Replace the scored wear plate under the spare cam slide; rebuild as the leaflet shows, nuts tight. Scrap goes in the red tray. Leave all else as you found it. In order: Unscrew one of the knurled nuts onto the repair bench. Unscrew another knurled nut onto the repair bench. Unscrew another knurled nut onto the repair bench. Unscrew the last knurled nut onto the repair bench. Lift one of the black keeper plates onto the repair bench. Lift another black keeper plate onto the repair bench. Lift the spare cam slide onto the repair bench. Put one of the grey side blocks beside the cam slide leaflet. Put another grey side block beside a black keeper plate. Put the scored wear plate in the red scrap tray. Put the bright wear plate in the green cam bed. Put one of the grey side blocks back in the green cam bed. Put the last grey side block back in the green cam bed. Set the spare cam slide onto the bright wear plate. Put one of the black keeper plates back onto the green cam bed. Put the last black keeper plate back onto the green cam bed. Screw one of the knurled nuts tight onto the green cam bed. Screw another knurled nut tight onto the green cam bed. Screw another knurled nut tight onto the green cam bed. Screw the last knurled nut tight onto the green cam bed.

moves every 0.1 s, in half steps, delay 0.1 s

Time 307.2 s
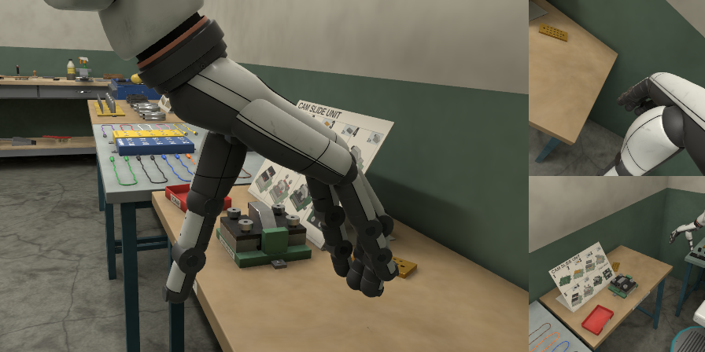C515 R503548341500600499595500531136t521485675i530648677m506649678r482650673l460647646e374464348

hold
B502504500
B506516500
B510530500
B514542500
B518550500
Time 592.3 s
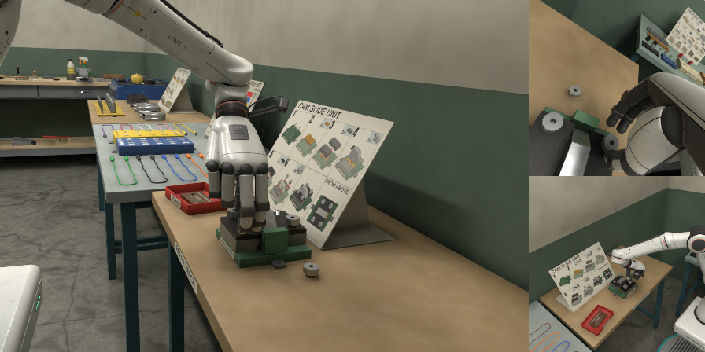C515 R497576450501600501521500402037t517532678i534590677m509591678r486558586l469557578e416473413

R492500547t508515498
R466500537i500499500
R453498508t499499500
R445500498t497496500m500492497
R447500495501500502500t497496501m500493498
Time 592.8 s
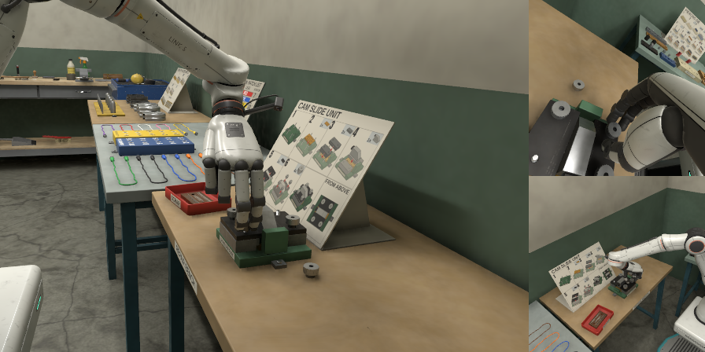C515 R490576455502600500521500402030t523544676i536600679m509592678r486558587l469557578e413473414

R478502466i497488498m500499500
R518500437t499499500i498487497
R540498456i499495499l501500501
R544498496i500502500m500501500r500500503l501500502
R546498510l500500502
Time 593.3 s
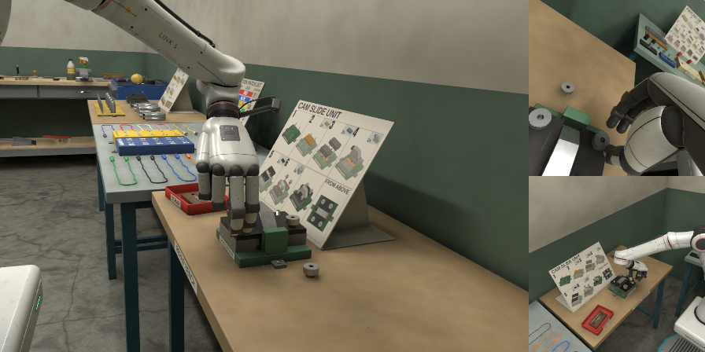C515 R492577448500600501522500402029t512539676i533588677m509591678r486558588l469557579e414472411

R543498507t510503501i501503501l500500502
R523498527t514509500r500499502l500499502
R493498549t511513498r500499501l501499501
R464500538t504507499
R451500508t498500500
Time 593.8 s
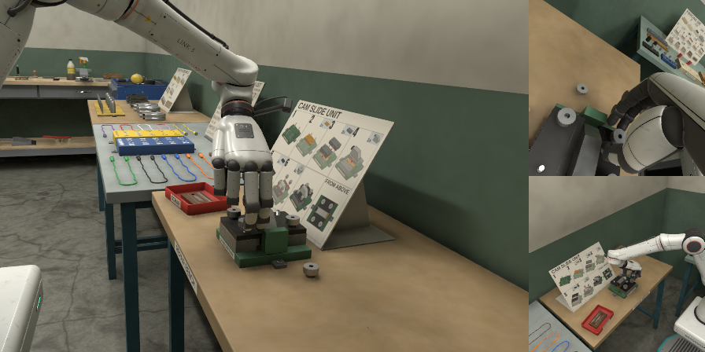C515 R495576456501600499521499402029t526544676i534592678m509598680r486557591l469556582e417475416

R445500498t496498500m500492498
R447500495i498494498m500494498
R480500465i497489498m500499500
R518498437t499499500i498488497
R540498456i499496499r500500501l500500501
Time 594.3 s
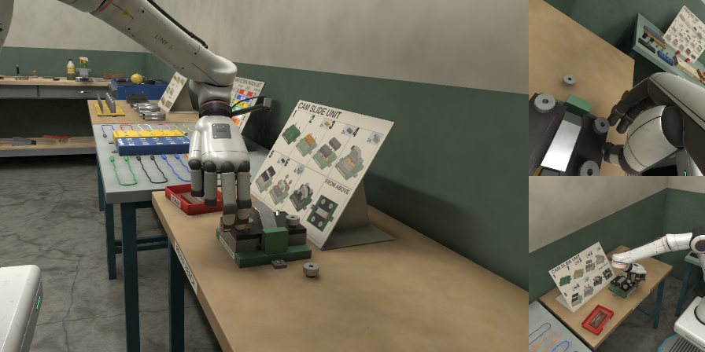C515 R489577449502600500521500402026t522542676i533589677m509590678r486557591l469556582e411471410

R543500499i500501500m500501500r500500502l501500502
R544500511i501503501
R545498508t510503501
R520498526t512509500
R491500548t510513499
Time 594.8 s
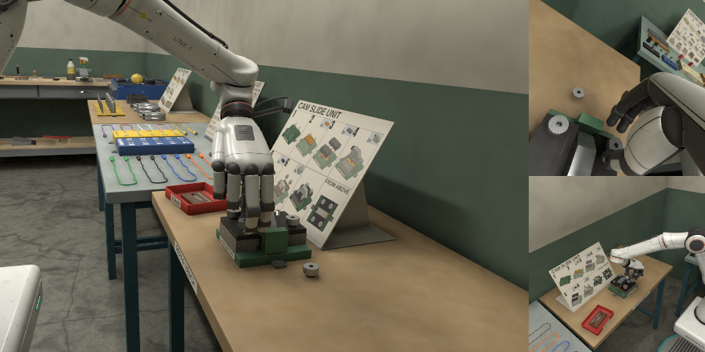C515 R498577452501600500521500402033t522538677i534593678m509591678r486557592l470556583e417475415

R463500536t503506499
R448502512t498500500i498488498
R441500504i498489498
R448498497t497498500m500495499
R481500467i497488498m500499500
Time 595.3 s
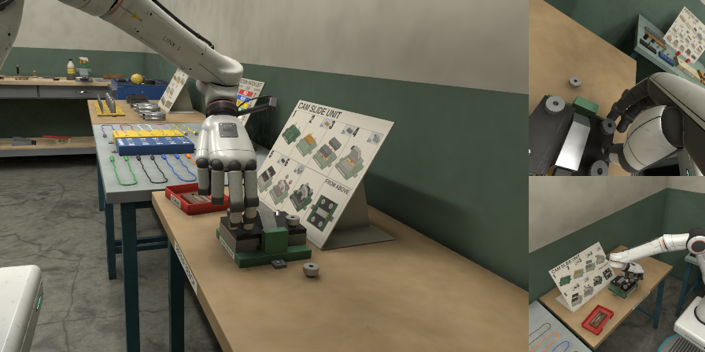C515 R487577455502600500521500402031t522542677i535599679m509591678r486557592l470556583e412472414

R518500437i498488497
R540498456
R543498499i500502500r500500501l500500501
R546498510i501504501
R543498507t510503500
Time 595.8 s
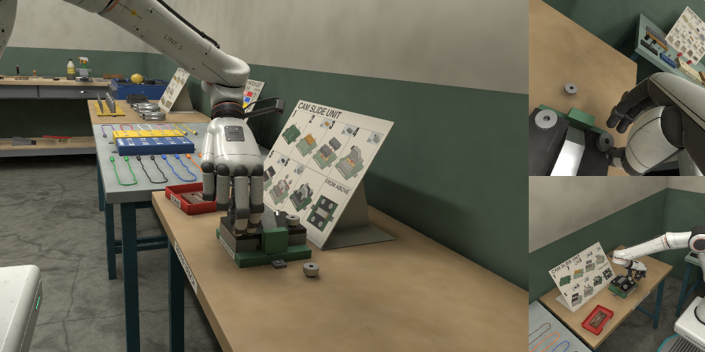C515 R495577449500600500522500402035t512534677i533590677m509591678r486557593l470556584e415473412

R521498528t513509499
R491500550t510513498
R464500538t503507499
R451500508t498500500i500498500
R445500498t497498501m499493498
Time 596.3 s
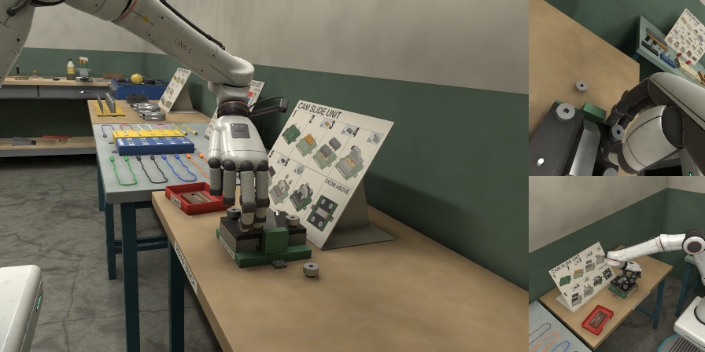C515 R493577455502600499521499402030t524544676i535596679m509595679r486557593l470556584e415474416

R448500497t497498501m499494498
R479502468i498490498m500499499
R516498438i498489498m500501500
R538498457i499496499
R542498497i500501500
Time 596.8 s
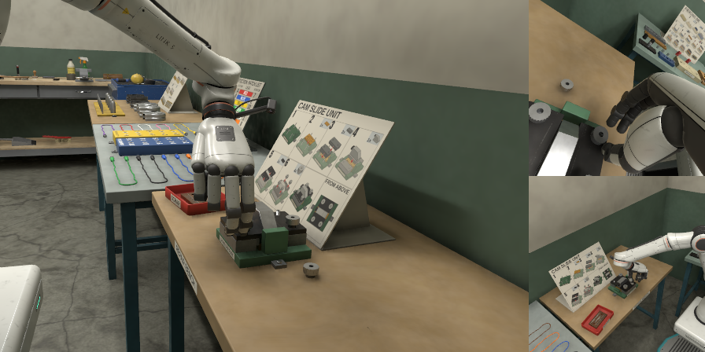C515 R490577448501600501521500402028t521541677i533589678m509591677r486557593l470556584e411471411

R544498511
R543498509t510503499
R523500527t514509499
R493500549t511513498
R464500538
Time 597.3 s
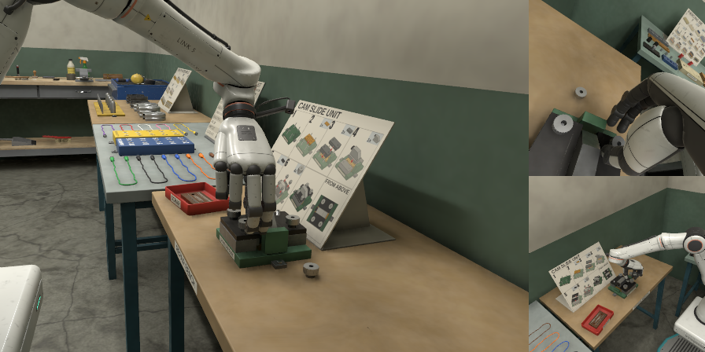C515 R497577453500600500521500402030t523541676i533593678m509591678r486557593l470556584e417475415

R451502508t498500500
R443500499m500493498
R450500500t496498501m500494499
R496500491i498490498m500499500
R544498481t499499500i498488498
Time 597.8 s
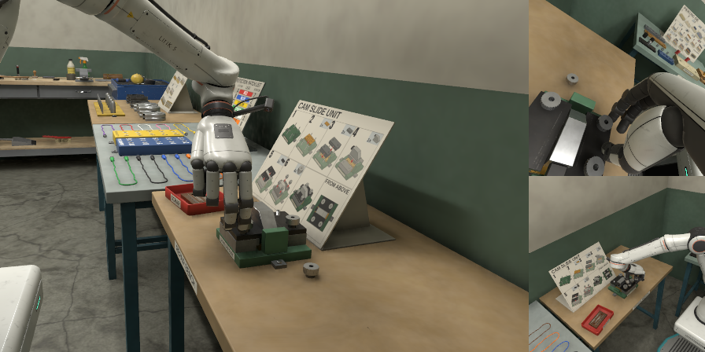C515 R488577454502600500521500402030t521542677i534597679m509590678r486557593l470556584e413473414

R547498482i499490498
Ri500493499m500501500
R499498498i501501500
Ri501504501
R496498495t500502500i500503501m500498500
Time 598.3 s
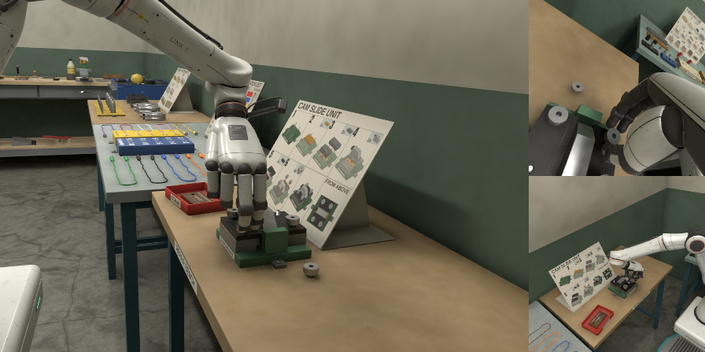C515 R494577453501600500521500402027t521542676i534588677m509591678r486557593l470556584e415474414

R480500474t500503500i500499500r500500499l500500499
R471498458t501506499i499496499m500498499r500500496l501500496
R493496475t500504499i500500499m501500500r500500501l500500501
R527498501t501505499i500502500m500501500
R545500508t503505500l500500502
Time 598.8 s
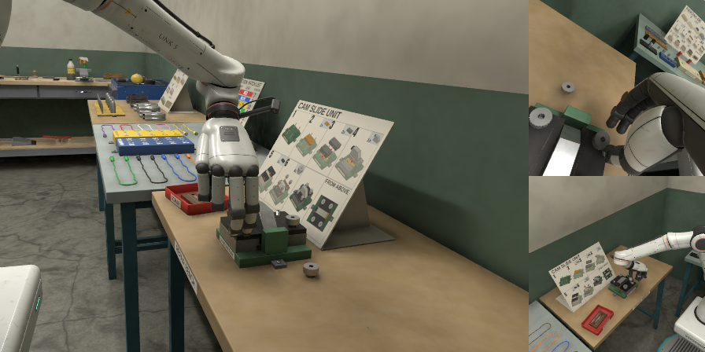C515 R491577448501600501521500402028t517540677i533588677m509590677r486557593l470556584e412471410

R544496507t509506500
R523498527t512512499
R493498549t510516497
R465500535
R451502508t499499500i501498500m500495499
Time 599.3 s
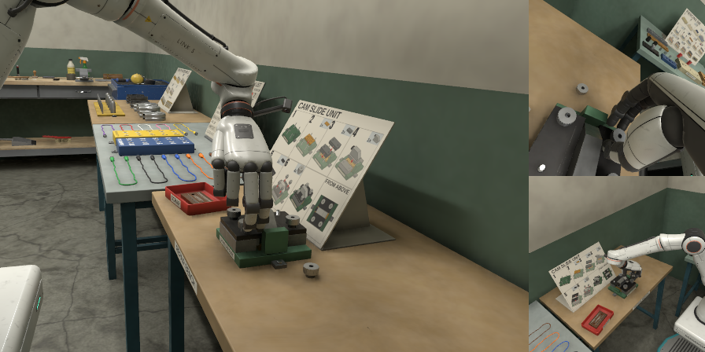C515 R496577456501600499521499402026t524547676i533591678m509598680r486557594l469556585e418475416

R445500498t497495501
R446500496t497495501i498493499m500491498
R479502468i497489498m500498500
R519500439i497487497m500501500
R541498458i499494499
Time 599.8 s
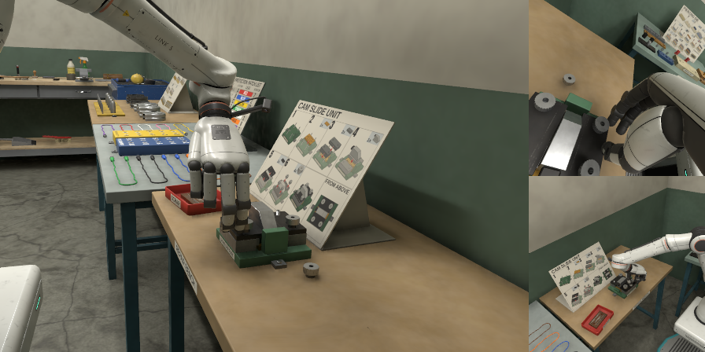C515 R487577451502600500521500402025t522543676i534590678m509588678r486557594l469556585e412472413

R544498496i501500500
R546498510500500500500i501502501
R544498507t509504500
R520498526t512510499i500501500
R491498548t509513498i500501500
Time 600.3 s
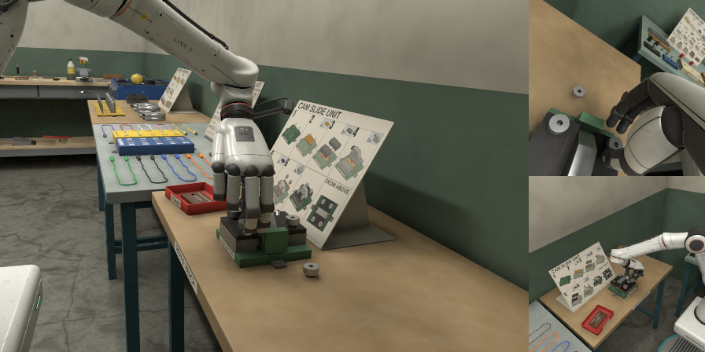C515 R497577452500600501521501402029t521540677i534590678m509590678r486557594l469556585e417475415

R467500539t504508499
R452502510t499500500
R444500501t497498501m499491498
R446500496t497497501i498494499m500491498
R478502466t498498500m500498499
